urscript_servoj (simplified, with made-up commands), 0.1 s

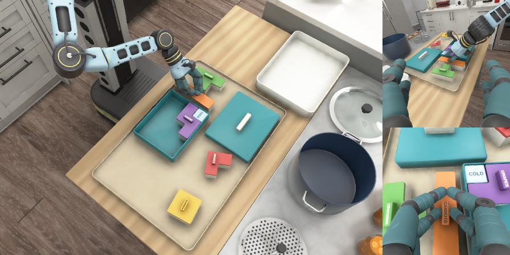R joints 56 48 -83 114 -162 71 -9, 539 -169 70, 69 -5 -72, -7 -100 0, 0, tips 19 -6 131, 19 8 131, -19 12 131, -19 -15 131. L joints -14 30 7 142 -100 61 -135, 395 99 250, 46 -85 -27, -89 -44 -15, 112, tips 19 66 131, 19 -66 131, -19 -66 131, -19 66 131. Torso joints 707. Base. Camera 889 -740 1065, -25 39 -89, 83 56 2
right: servoj([0.9734, 0.8399, -1.4421, 1.9843, -2.8218, 1.2358, -0.1602])
right: rq_move(255)
right: set_thumb([0.019, -0.006, 0.131])
right: set_index([0.019, 0.008, 0.131])
right: set_middle([-0.019, 0.012, 0.131])
right: set_ring([-0.019, -0.015, 0.131])
left: servoj([-0.2422, 0.5216, 0.1185, 2.4819, -1.7399, 1.0639, -2.3571])
left: rq_move(0)
left: set_thumb([0.019, 0.066, 0.131])
left: set_index([0.019, -0.066, 0.131])
left: set_middle([-0.019, -0.066, 0.131])
left: set_ring([-0.019, 0.066, 0.131])
set_torso([0.707])
set_base([0.000, 0.000, 0.0000])

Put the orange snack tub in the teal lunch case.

right: servoj([0.9768, 0.8437, -1.4391, 1.9899, -2.8150, 1.2374, -0.1626])
right: set_thumb([0.019, -0.001, 0.128])
right: set_index([0.019, -0.001, 0.127])
right: set_middle([-0.019, -0.001, 0.126])
right: set_ring([-0.019, -0.003, 0.127])
set_base([0.000, 0.000, 0.0001])
